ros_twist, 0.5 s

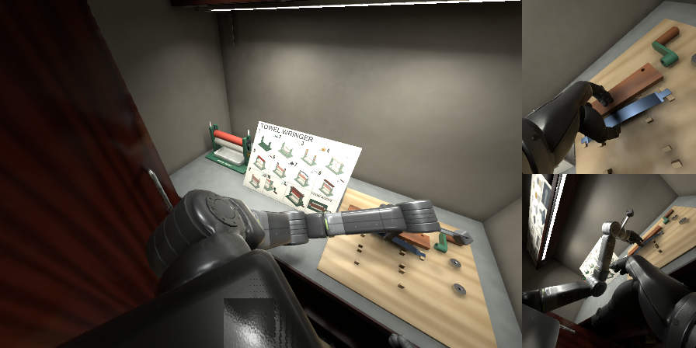R 198 -22 182, -28 96 6, 96 27 3, 96, tips 15 -12 123, 21 106 124, 4 106 125, -13 107 122, -28 104 102. L 562 164 47, 0 0 -100, -86 -51 0, 49, tips 15 -15 124, 24 -79 126, 7 -79 126, -10 -40 66, -21 -39 60. Base. Head 63 41. Camera 28 75 588, 34 67 -66, 89 -45 0

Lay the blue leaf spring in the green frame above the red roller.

right_twist: {linear: {x: 0.001, y: 0.000, z: 0.000}, angular: {x: 0.00, y: 0.00, z: 0.00}}
right_gripper: {position: 0.096}
right_thumb: {thumb_x: 0.000, thumb_y: 0.000, thumb_z: 0.000}
right_index: {index_x: 0.000, index_y: 0.000, index_z: 0.000}
right_middle: {middle_x: 0.000, middle_y: 0.000, middle_z: 0.000}
right_ring: {ring_x: 0.000, ring_y: 0.000, ring_z: 0.000}
right_little: {little_x: 0.000, little_y: 0.000, little_z: 0.000}
left_twist: {linear: {x: -0.017, y: -0.010, z: 0.003}, angular: {x: 0.00, y: 0.00, z: 0.00}}
left_gripper: {position: 0.048}
left_thumb: {thumb_x: 0.000, thumb_y: 0.000, thumb_z: 0.000}
left_index: {index_x: 0.000, index_y: 0.002, index_z: -0.002}
left_middle: {middle_x: -0.002, middle_y: 0.002, middle_z: -0.002}
left_ring: {ring_x: 0.000, ring_y: 0.000, ring_z: 0.000}
left_little: {little_x: 0.000, little_y: 0.000, little_z: 0.000}
cmd_vel: {linear: {x: 0.000, y: 0.000}, angular: {z: 0.000}}
head: {pan: 0.00, tilt: 0.00}
